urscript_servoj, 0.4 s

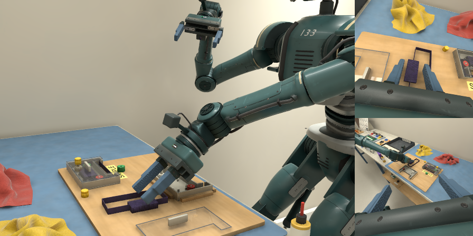R joints 53 37 -11 132 -97 89 2, 399 -106 338, 46 75 -47, 88 -45 15, 110. L joints 90 51 -115 96 -152 49 92, 622 312 45, 76 16 -63, 21 -98 1, 44. Torso joints 320. Base. Camera 713 972 350, -23 -95 -23, -97 23 1
servoj([0.9224, 0.6382, -0.1952, 2.3109, -1.6943, 1.5503, 0.0342]) # right
rq_move(0) # right
servoj([1.5722, 0.8887, -2.0149, 1.6703, -2.6450, 0.8617, 1.6049]) # left
rq_move(154) # left
set_torso([0.320])
set_base([0.000, 0.000, 0.0000])

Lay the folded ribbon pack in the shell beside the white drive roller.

servoj([1.5282, 0.8760, -2.0087, 1.6448, -2.6861, 0.8476, 1.6334]) # left
rq_move(193) # left
